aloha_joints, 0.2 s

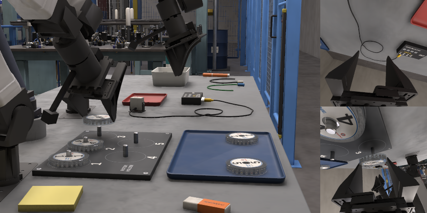R joints 65 -25 148 13 89 -2, 176 -38 57, 27 65 -72, -92 38 0, 69. L joints -7 -9 115 52 80 -9, 341 311 114, 38 -13 -92, 8 99 -10, 75. Camera 352 -1033 253, -4 98 -17, 100 4 -1
[-0.121, -0.153, 2.005, 0.913, 1.397, -0.150, 1.00, 1.142, -0.433, 2.577, 0.225, 1.545, -0.030, 0.91]

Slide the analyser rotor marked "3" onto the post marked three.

[-0.121, -0.153, 2.005, 0.913, 1.397, -0.150, 1.00, 1.148, -0.420, 2.583, 0.200, 1.548, -0.027, 0.78]
